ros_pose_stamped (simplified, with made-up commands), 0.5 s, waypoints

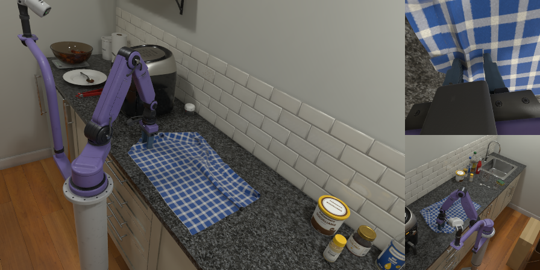R 353 202 15, 0 2 -100, 0 -100 -2, 36. Camera -245 -765 809, 60 60 -53, 77 -62 16
pose: {position: {x: 0.3526, y: 0.2022, z: 0.0145}, orientation: {x: -1.000, y: 0.001, z: 0.000, w: 0.011}}
gripper: {position: 0.0363}

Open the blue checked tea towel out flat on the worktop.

pose: {position: {x: 0.3524, y: 0.2167, z: 0.0128}, orientation: {x: -1.000, y: 0.001, z: 0.000, w: 0.008}}
gripper: {position: 0.0739}
